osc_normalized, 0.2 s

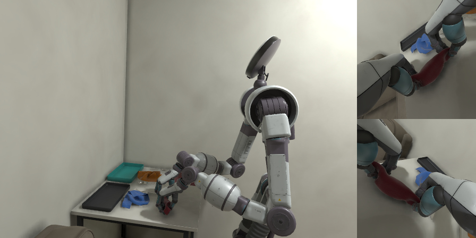R 535 60 34, 0 0 -100, 92 40 0, 6, tips 22 46 152, 29 74 154, 6 72 153. L 487 210 35, 0 0 -100, -100 -2 0, 0, tips 22 -53 151, 30 -71 154, 6 -71 153. Base. Camera 266 1400 704, 16 -98 -14, -98 -17 6

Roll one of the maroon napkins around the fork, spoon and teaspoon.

[0.005, -0.004, 0.047, 0.000, 0.000, 0.000, 1.00, 0.000, 0.000, 0.000, 0.000, 0.000, 0.000, 0.000, 0.000, 0.000, 0.005, 0.002, 0.049, 0.000, 0.000, 0.000, 1.00, -0.002, -0.006, -0.004, 0.001, 0.008, 0.001, 0.000, 0.006, 0.000, 0.000, 0.000, 0.000]
